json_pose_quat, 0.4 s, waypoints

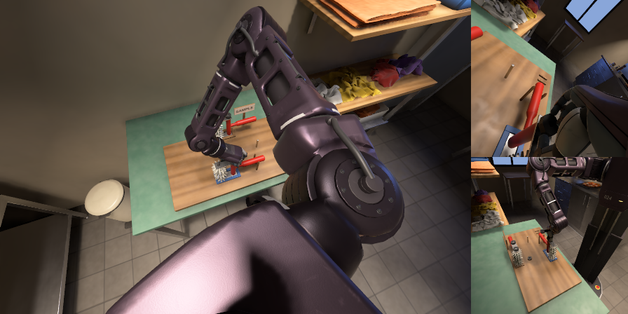R 329 -220 149, 0 0 -100, -58 -82 0, 20, tips 14 17 90, 14 62 92, 6 36 62, -9 34 55, -18 33 50. Base. Head -39 62. Camera 101 -43 709, 37 -30 -88, -64 -77 0
{"arm": {"position": [0.329, -0.220, 0.149], "rotation": [0.001, -0.953, 0.302, 0.000], "gripper": 0.020, "thumb": [0.014, 0.017, 0.090], "index": [0.014, 0.062, 0.092], "middle": [0.006, 0.036, 0.062], "ring": [-0.009, 0.034, 0.055], "little": [-0.018, 0.033, 0.050]}, "base": [0.000, 0.000, 0.000], "head": [-0.688, 1.075]}

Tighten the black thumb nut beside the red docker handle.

{"arm": {"position": [0.329, -0.221, 0.147], "rotation": [0.000, -0.950, 0.311, -0.004], "gripper": 0.013, "thumb": [0.015, 0.022, 0.090], "index": [0.015, 0.057, 0.092], "middle": [0.006, 0.037, 0.061], "ring": [-0.009, 0.034, 0.056], "little": [-0.017, 0.033, 0.050]}}
